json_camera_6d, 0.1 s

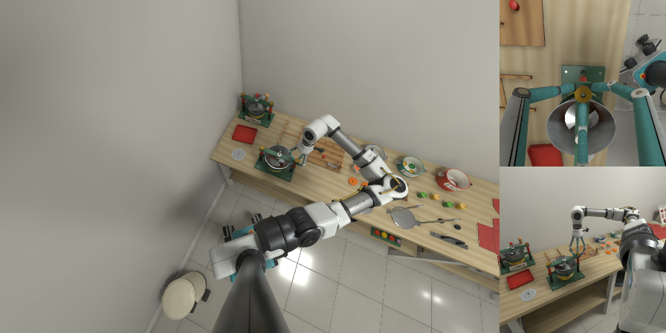R 285 -39 995, 1 40 92, -78 57 -24, 34, tips 0 -23 200, 21 11 200, -20 11 199. Camera 1892, -1 -40 -92
{"arm": {"position": [0.285, -0.039, 0.995], "rotation": [0.621, 0.718, -0.315, -0.784, 0.572, -0.242], "gripper": 0.034, "thumb": [0.000, -0.023, 0.200], "index": [0.021, 0.011, 0.200], "middle": [-0.020, 0.011, 0.199]}}

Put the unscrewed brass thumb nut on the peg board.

{"arm": {"position": [0.284, -0.039, 0.995], "rotation": [0.624, 0.716, -0.313, -0.782, 0.574, -0.243], "gripper": 0.024, "thumb": [0.000, -0.015, 0.200], "index": [0.014, 0.007, 0.200], "middle": [-0.013, 0.007, 0.199]}}
